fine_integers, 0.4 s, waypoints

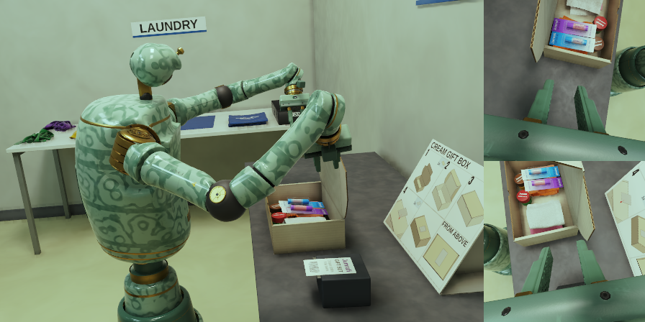R 549 -275 289, 11 61 -78, 99 -3 12, 34. L 548 293 269, 0 -52 -85, -100 0 1, 30. Base. Camera 347 -1405 638, -1 96 -27, 100 -1 -8
54908,-27491,28865,-18725,-18833,-7671,3379,54762,29308,26852,19110,-19074,5331,2962,0,0,0

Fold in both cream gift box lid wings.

60704,-27219,27433,-18242,-18189,-6578,3379,60683,27070,27789,18168,-18095,6654,3262,-14,-1,1
